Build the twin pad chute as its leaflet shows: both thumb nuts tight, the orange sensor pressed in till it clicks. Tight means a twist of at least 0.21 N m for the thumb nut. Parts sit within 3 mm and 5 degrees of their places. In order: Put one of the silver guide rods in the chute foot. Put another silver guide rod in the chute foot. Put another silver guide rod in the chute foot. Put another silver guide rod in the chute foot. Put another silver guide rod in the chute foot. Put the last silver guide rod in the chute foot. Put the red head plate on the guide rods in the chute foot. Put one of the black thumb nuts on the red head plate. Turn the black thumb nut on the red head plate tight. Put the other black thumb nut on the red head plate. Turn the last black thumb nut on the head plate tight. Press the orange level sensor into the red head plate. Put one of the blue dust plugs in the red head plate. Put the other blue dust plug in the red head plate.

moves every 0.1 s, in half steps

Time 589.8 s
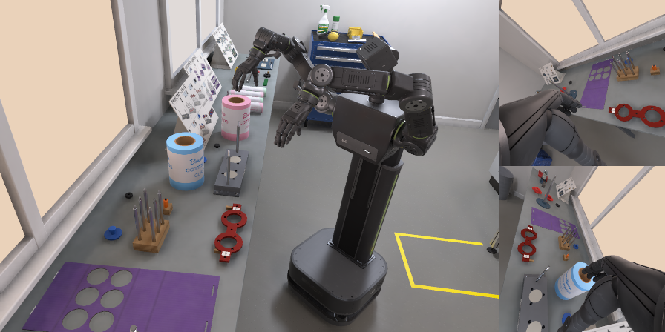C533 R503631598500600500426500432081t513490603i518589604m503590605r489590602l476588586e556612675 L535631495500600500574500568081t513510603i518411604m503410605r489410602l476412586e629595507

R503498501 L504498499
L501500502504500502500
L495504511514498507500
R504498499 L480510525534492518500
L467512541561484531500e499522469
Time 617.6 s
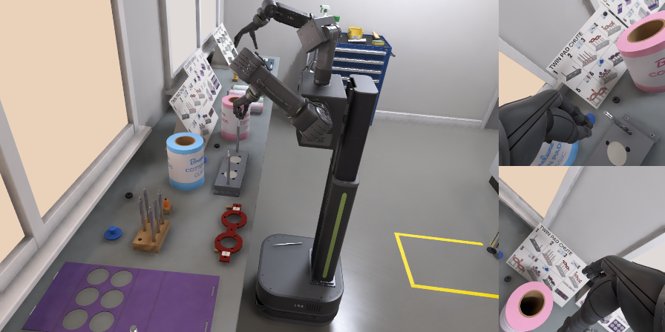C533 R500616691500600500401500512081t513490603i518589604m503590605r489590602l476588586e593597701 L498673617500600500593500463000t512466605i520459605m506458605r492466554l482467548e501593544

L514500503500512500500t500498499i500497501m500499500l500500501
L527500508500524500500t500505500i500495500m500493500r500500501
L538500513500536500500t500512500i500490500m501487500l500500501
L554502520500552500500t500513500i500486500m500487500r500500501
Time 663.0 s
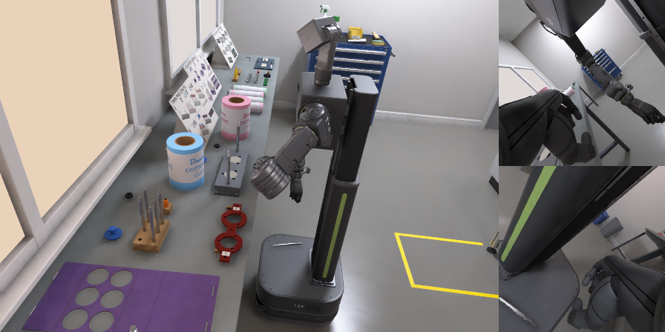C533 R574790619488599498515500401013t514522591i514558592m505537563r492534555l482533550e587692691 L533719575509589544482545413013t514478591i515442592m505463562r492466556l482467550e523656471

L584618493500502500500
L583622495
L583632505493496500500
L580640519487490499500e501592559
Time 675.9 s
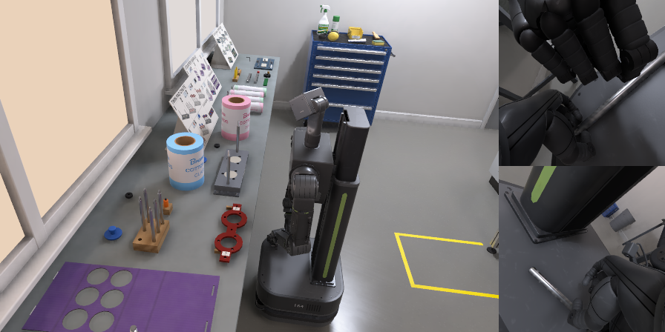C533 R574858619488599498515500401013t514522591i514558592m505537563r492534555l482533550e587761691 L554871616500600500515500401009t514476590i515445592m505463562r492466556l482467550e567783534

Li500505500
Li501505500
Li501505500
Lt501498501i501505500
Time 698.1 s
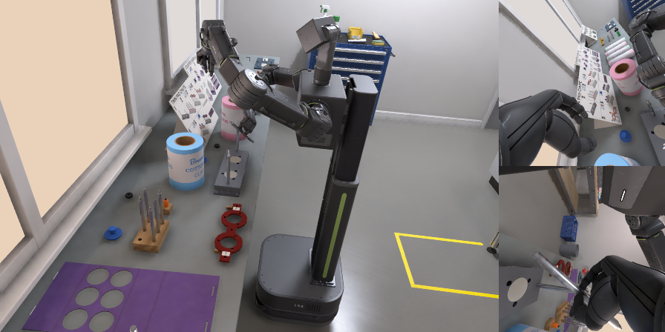C533 R498681594442566452557490418002t515527590i515547593m505538554r491535548l482534544e535651702 L466615591500600500536500407030t513482604i520439605m505439605r492466555l482467550e503598507

R416426486499536539500
R417426487496536541500
R419426489493534543500t500505498i501495496
R420426491489534545500
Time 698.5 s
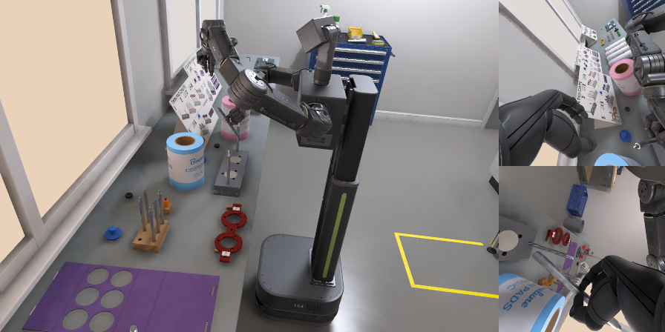C533 R482668592420549466540501408002t515527590i516547592m505538554r491535548l482534544e529650698 L466615591500600500536500407030t513482604i520439605m505439605r492466555l482467550e503598507

R426426489486530548500
R434430491484526549500
R446438490483520547500
R458446492485516543500
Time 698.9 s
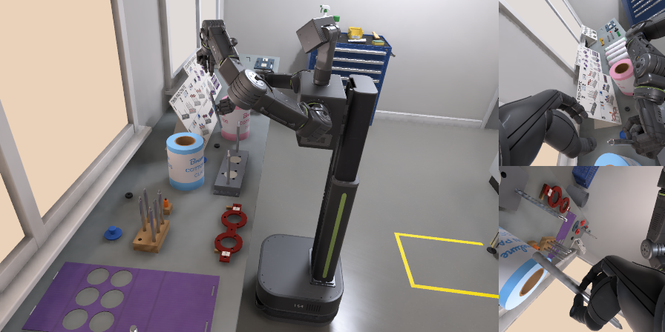C533 R469655591406523476525502403002t515527590i516547592m505538554r491535548l482534544e525657693 L466615591500600500536500407030t513482604i520439605m505439605r492466555l482467550e503598507

R470458491488510537500
R481468493491506530500
R489480495495504522500
R495488496497502514500
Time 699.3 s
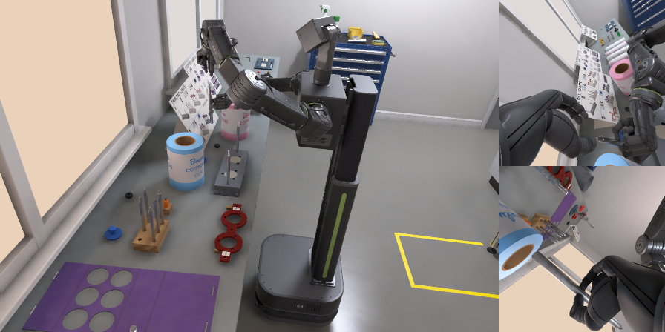C533 R465648590402504480520500402002t515527590i516547592m505538554r491535548l482534544e524663689 L466615591500600500536500407030t513482604i520439605m505439605r492466555l482467550e503598506

R498494497498502508500
R501496497
hold
hold
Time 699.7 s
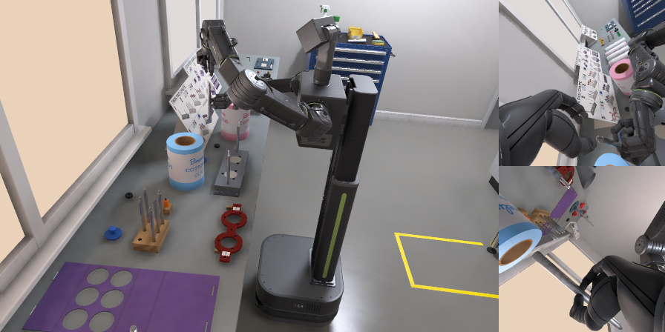C533 R464647589402500481519500402002t515527590i516547592m505538554r491535548l482534544e524665688 L466615591500600500536500407030t513482604i520439605m505439605r492466555l482467550e503598506

hold
hold
hold
R504498499 L504498499
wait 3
R503498501498500501500 L503508498
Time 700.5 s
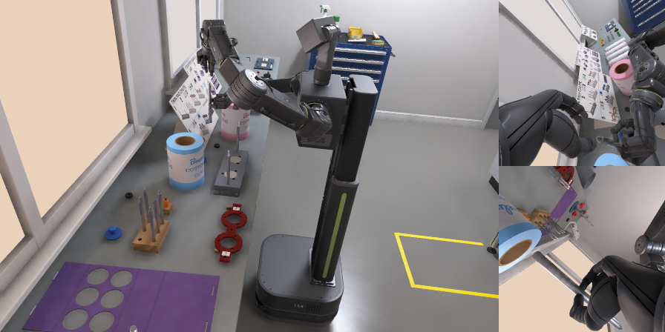C533 R464647589402500481519500402002t515527590i516547592m505538554r491535548l482534544e524665688 L466615591500600500536500407030t513482604i520439605m505439605r492466555l482467550e503598506

R503500501497500502500 L503518498
R503500501495500503500 L504536495
R503500501495500503500 L504550495
L504558495
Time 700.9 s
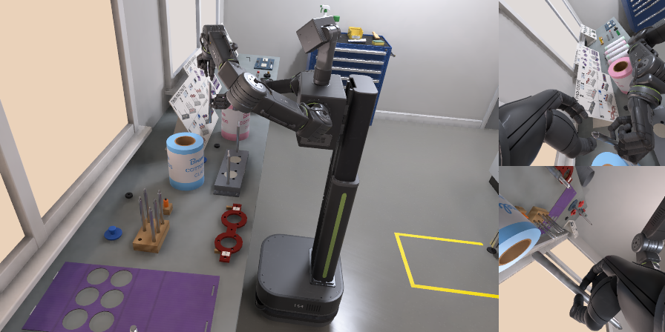C533 R464648589402499481519498402002t515527590i516547592m505538554r491535548l482534544e525667688 L466620590500600500536500407030t513482604i520439605m505439605r492466555l482467550e502601504

L503560498
R503498498499500503500 L504560499
L503558501e495520489
L502548499
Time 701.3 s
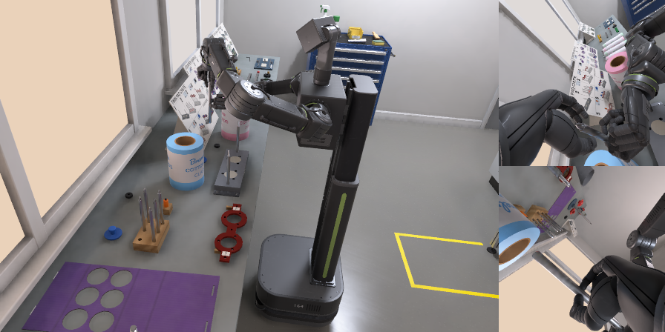C533 R464647589402497481520498402002t515527590i516547592m505538554r491535548l482534544e525668688 L466631590500600500536500407030t513482604i520439605m505439605r492466555l482467550e501605502

L502536499
L504520499
hold
Rt499505498i501495498
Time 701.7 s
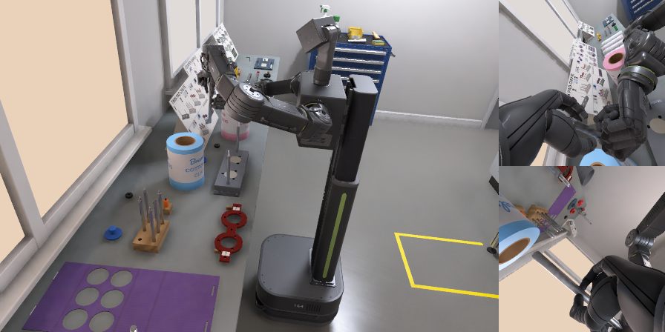C533 R465647589402497481520498402002t515527590i516547592m505538554r491535548l482534544e525668688 L466636590500600500536500407030t513482604i520439605m505439605r492466555l482467550e501607500

hold
hold
Lt500495500i500504500m500505500
hold
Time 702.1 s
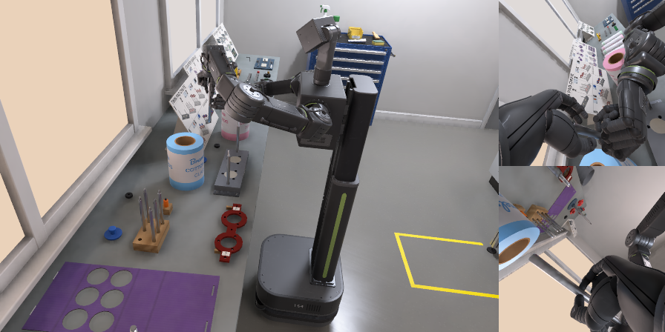C533 R465647589402497481520498402002t514528590i516547592m505538554r491535548l482534544e525668688 L466635590500600500536500407029t513481604i520440605m505440605r492466555l482467550e501607500

Li500505500m500505500
Lt500496500i500505500m500505500
Lt500497500i500505500m500505500
Lt500497500i500505500m500505500
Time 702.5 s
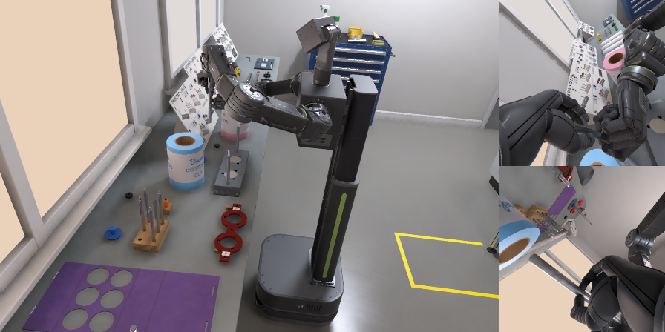C533 R465647589402497481520498402002t514528590i516547592m505538554r491535548l482534544e525668688 L466635590500600500536500407016t513475604i520446605m505447605r492466555l482467550e501607500

Lt500497500i500505500m500505500
Lt500496500i500505500m500505500
Li500505500m500505500
Li500505500m500505500
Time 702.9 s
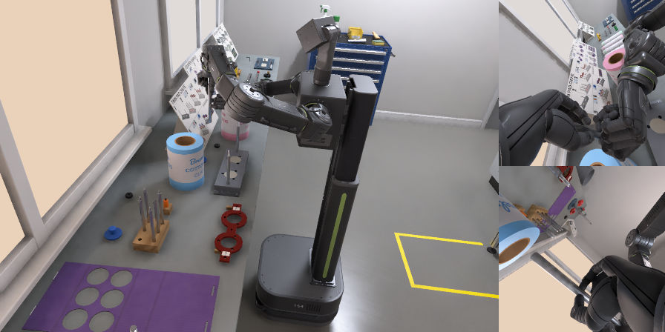C533 R465647589402497481520498402002t514528590i516547592m505538554r491535548l482534544e525668688 L466635590500600500536500407008t513473605i520452605m505452606r492466555l482467550e501607500

Lt500501500i500505500m500500499
Lt500499500i500504500m500502499
Lt500493498i500501499m500503498
Lt500488497i499502498m500506498r500500498l500500498
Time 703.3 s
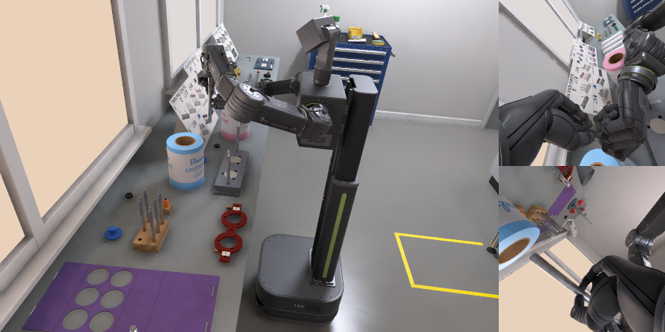C533 R465647589402497481520498402002t514528590i516547592m505538554r491535548l482534544e525668688 L466635590500600500536500407006t513473605i520457605m505453605r492466555l482467550e501607500

Lt500488496i499502498
Li499503499m500507498r500500497
Lt500490497m499508497l501500498
Lt500494498i500501499m499507497r500500498
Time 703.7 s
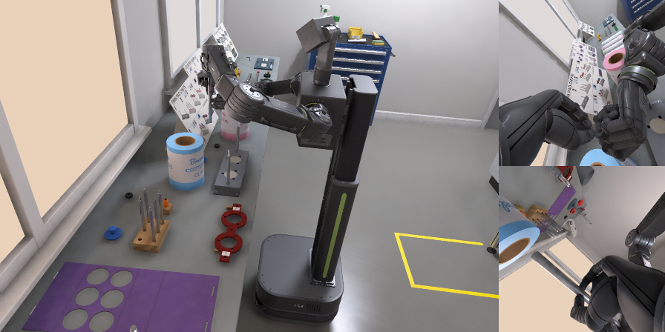C533 R465647589402497481520498402002t514528590i516547592m505538554r491535548l482534544e525668688 L466635590500600500536500407004t513471604i519457605m506453606r492466553l482467548e501607500

Li500501500r500500498l500500498
Lm500506497r500500498l500500498
Rt500504499i500496499 Lr500500498
Rt500501500i500499500
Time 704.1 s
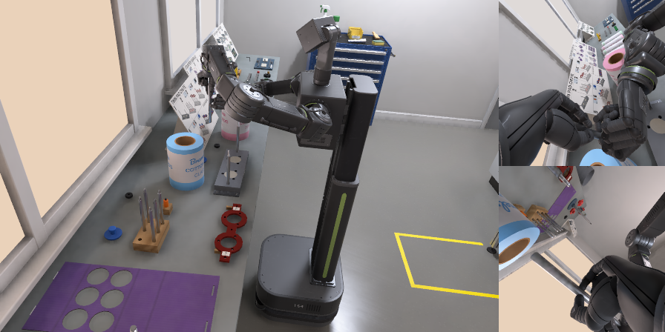C533 R465647589402497481520498402002t514527590i516547592m505538554r491535548l482534544e525668688 L466635590500600500536500407004t513472604i520457605m505453606r492466550l482467545e501607500

Rt500499500i500501500
Lt499492498r500499499l500499499
Rt500498499i500502499
Rt500497500i500502500
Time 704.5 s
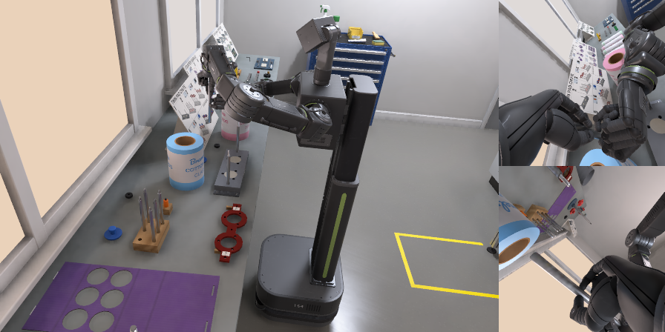C533 R465647589402497481520498402005t514526591i515549592m505538554r491535548l482534544e525668688 L466636590500600500536500407004t513472604i520457605m505453606r492466549l482466544e501607500

Rt499494500i499508500m500500501r500500501l500500501
Rt499490500i498512499m500499504r500500503l500500502 Li500500499r500499499l500499499
Rt500493500m500499506l500499502
Rm500499506r500500503l501498503
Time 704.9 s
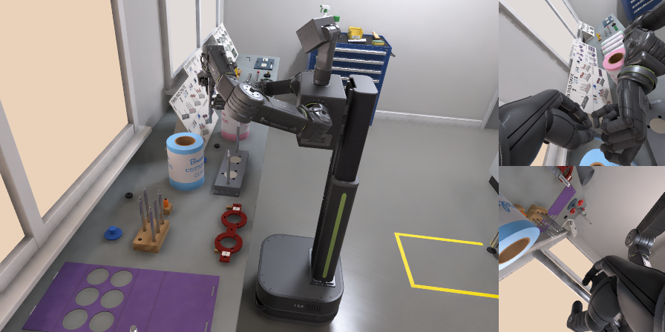C533 R465647589402497481520498402018t513517590i514559591m505537558r491535551l482534545e525668688 L466636590500600500536500407004t513471604i520457604m505453606r492465548l482465544e501607500

Ri500502500m500500504r500500503l501498503
Rr500500502
Rm500500501r500500502
Rm500500501l500500501e506530487
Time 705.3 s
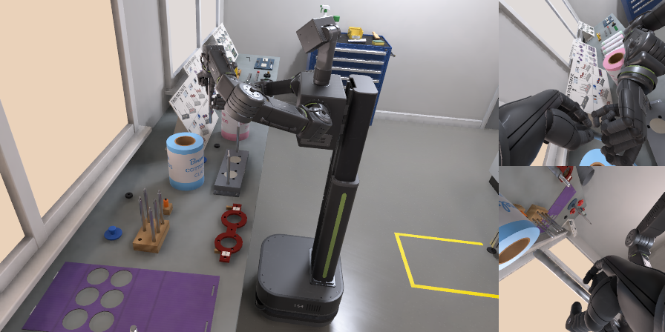C533 R465647589402497481520498402020t514517590i514561591m505537562r491535553l482532548e525668688 L466636590500600500536500407004t513471604i520457604m505453606r492465548l482465543e501607500

Re515560471 Lm499507497r499499499
Rr500499501e521584455 Lt499492497
Rl500501501e525594440
R503500501500500500500e529598428 Lt499491497
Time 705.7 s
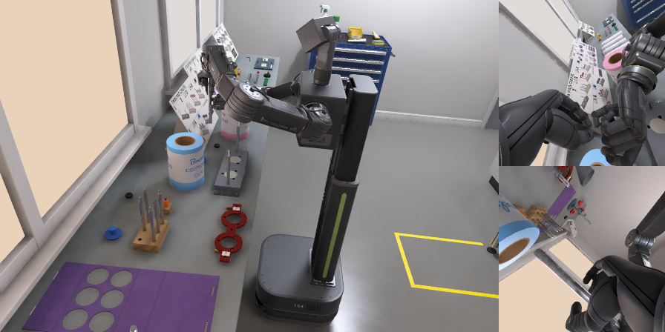C533 R465647589402497480520498402020t514516591i514561591m505536562r491534555l482532549e528679682 L466636590500600500536500407004t514471604i520456604m505453606r491464547l482465543e501607500

R508500502r500499501e527578439 L502498499
R518500505e525550465 Li499501500m500508496
R531498511
R539498520 Ll500500499
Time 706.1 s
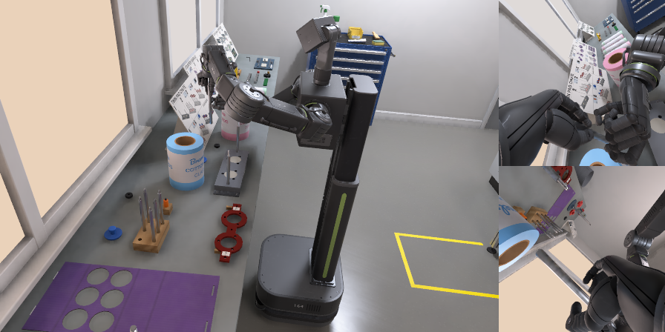C533 R467647590402497480520498402020t514516591i514561591m505536562r491533556l482533550e532690674 L466636590500600500536500407004t514471604i519456604m505453606r491464547l482465543e501607500

R531496537
R511492557
R495488580
R486484598499502498500
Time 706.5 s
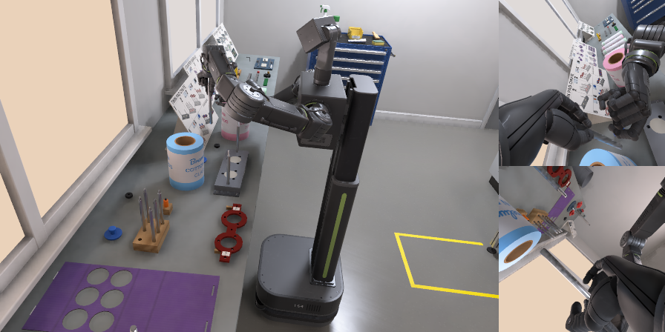C533 R470647598402497480520498402020t514516591i514561591m505536562r491533556l482533550e538687683 L466636590500600500536500407004t514471604i519456605m505453606r491464547l481465542e501607500

R490484612495506489500
R498486621491514475500e565438587
R512490624485522459500e571442575
R524496623482528447500e575444566
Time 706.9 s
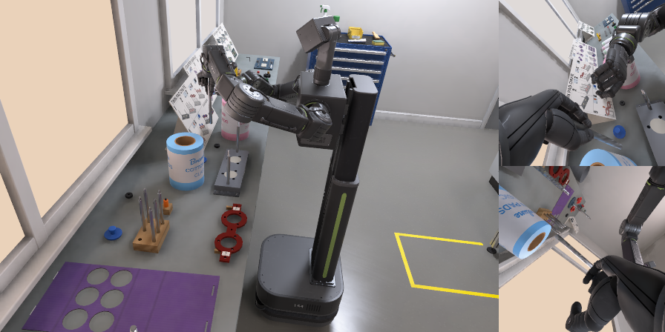C533 R469645619401509486513491401020t514516591i514561591m505536562r491533556l482533550e548676699 L466636590500600500536500407004t514471604i519456605m505453606r491464547l481465542e501607500

R529498624479534439500 Lt498492497
R531500623479536435500
R529500624478536433500
R529500624478536433500
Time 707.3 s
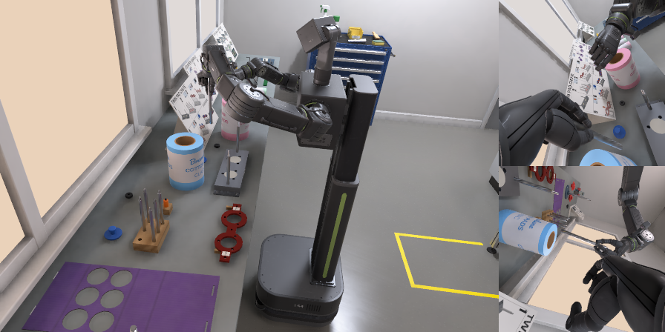C533 R474646641410543501488478403020t514516591i514561591m505536562r491533556l482533550e563662710 L466636590500600500536500407004t513471604i519456604m505453606r491464547l481465542e501607500

R531500626478536433500e581394535
R531498626479536432500e568406522
R528498625479536432500e547438512
R528500625478536433500e524460503
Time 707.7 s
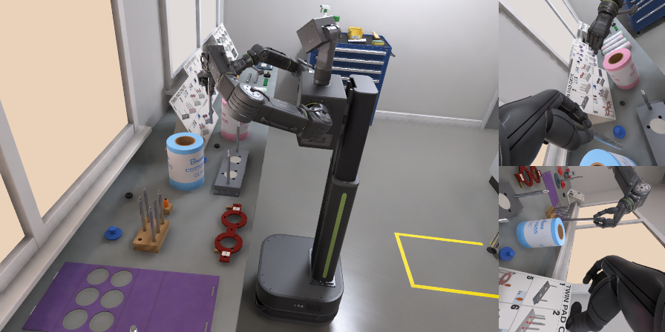C533 R479647663434575510460476412020t514516591i514561591m505536562r491533556l482533550e575647715 L467635590500600500536500407004t513471604i519457604m505453606r491464547l481465542e501607501

R528502625478536433500e514464503
R529504627478536433500e512444504 Lt497492498i500501500m500509495
R529504620480534437500
R528504611483532442500
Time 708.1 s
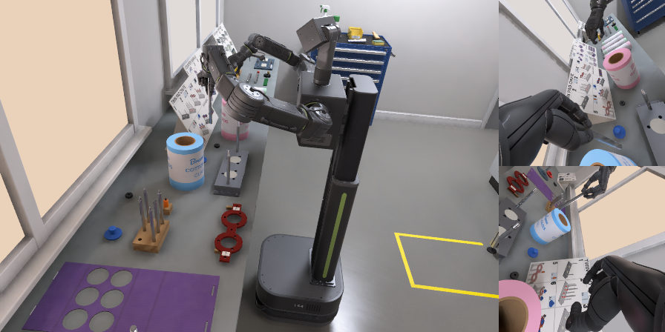C533 R485649684469595507435485425020t514516591i514561591m505536562r491533556l482533550e577640715 L466636590500600500536500407004t512472604i519457605m506453606r491464547l481465542e501607500

R524502594487528451500
R519502576488522460500 Lt499489497i501499500
R515502555492516469500
R510500537494510480500
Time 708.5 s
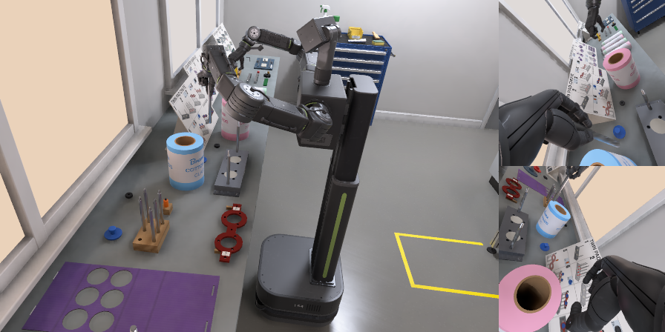C533 R489649698495600501424497436020t514516591i514561591m505536562r491533556l482533550e579624714 L466636590500600500536500407004t512471605i520457604m506453606r491464547l481465542e501607500

R506500520498506489500 Lt500490497i499503499
hold
L503498498
Li500501499
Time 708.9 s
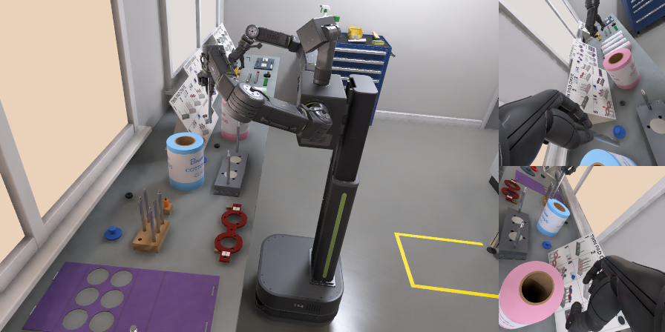C533 R489649701500600500422500438020t514516591i514561591m505536562r491533556l482533550e578621713 L466636590500600500536500407004t512471605i519458604m506453606r491464547l481465542e501607500

hold
hold
L504502499500498500500
R503498498 L509510503500496500500
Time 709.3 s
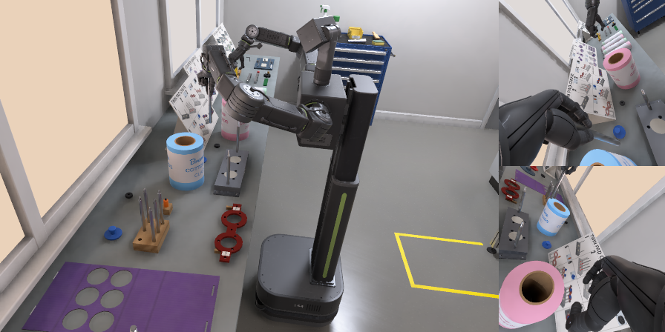C533 R489649701500600500422500438020t514516591i514561591m505536562r491533556l482533550e578621713 L466636591500600500537500407004t513471605i520458604m506453606r491464547l481465542e501607501

L517522511500490500500
L525534517500486500500
L533550524500478500500
L541564530500474500500t501490496i499500500
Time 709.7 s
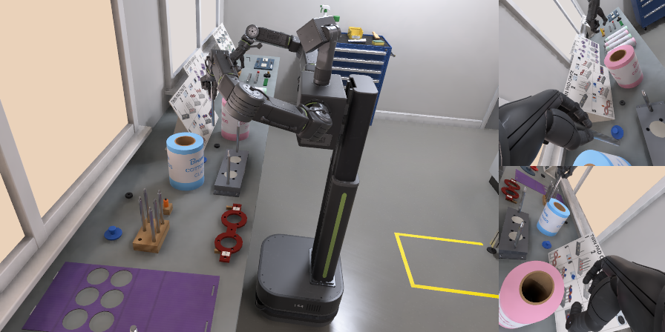C533 R489649701500600500422500438020t514516591i514561591m505536562r491533556l482533550e578621713 L470641593500600500544499410004t513471605i520458604m506453606r491464547l481465542e501606501

L553580540501466502500e494482528
L560594547501462502500e489478545
L569606553503456501500e481480570
L572614558502454499500
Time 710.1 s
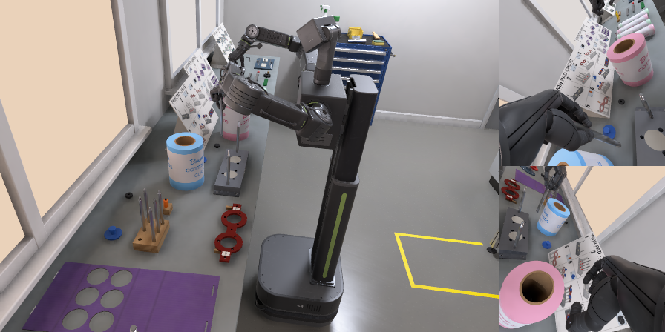C533 R489649701500600500422500438020t514516591i514561591m505536562r491533556l482533550e578621713 L479657601500600499562500422004t514471604i519457604m506453606r491464547l481465542e499603508

L572614558502454499500
L569608553502456499500
L560596547503460501500
L554582541501464502500t498490498e478532608
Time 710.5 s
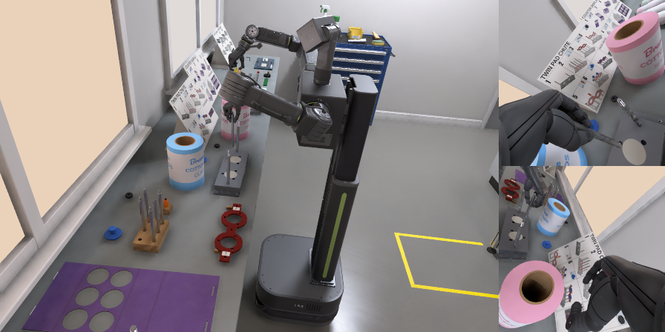C533 R489650701500600500422500438020t514516591i514561591m505536562r491533556l482533550e578621713 L490676611501600499580499441004t514471604i519457604m506453606r491464547l481465542e493606527

L544566533501472502500e487526593
L536552526501478502500
L525536517500484500500
L517524511500488500500
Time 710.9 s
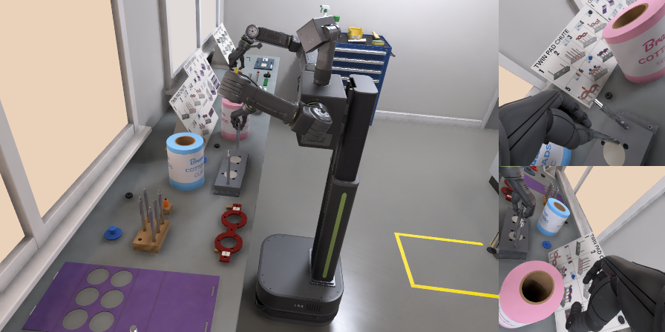C533 R489649701500600500422500438020t514516591i514561591m505536562r491533556l482533550e578621713 L497687616500600500588500453004t513471605i519457604m506453606r491464547l481465542e492611541

hold
hold
hold
hold
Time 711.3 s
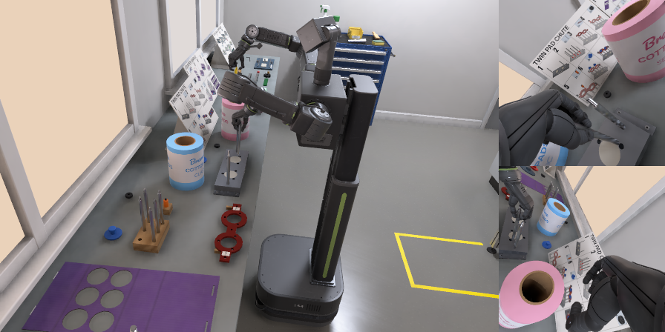C533 R489649701500600500422500438020t514516591i514561591m505536562r491533556l482533550e578621713 L498688617500600500590500456004t513471605i519457604m506453606r491464547l481465542e491612543

L503498498
hold
hold
hold
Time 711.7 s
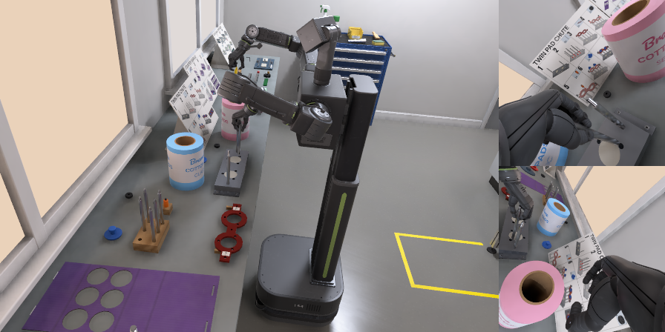C533 R489649701500600500422500438020t514516591i514561591m505536562r491533556l482533550e578621713 L498688617500600500590500456004t513471605i519457604m506453606r491464547l481465542e491612543

hold
L501496494
hold
hold
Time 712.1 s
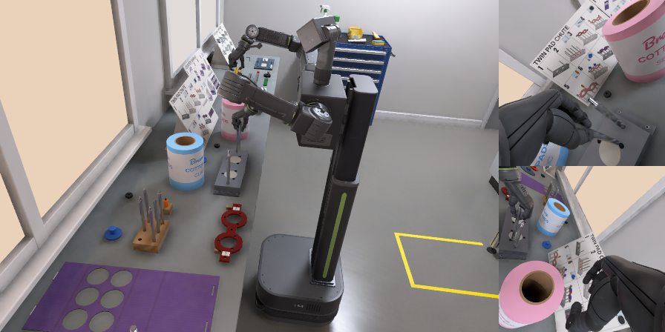C533 R489649701500600500422500438020t514516591i514561591m505536562r491533556l482533550e578621713 L498688617500600500590500456004t513471605i519457604m506453606r491464547l481465542e491612543

hold
hold
hold
L503500498
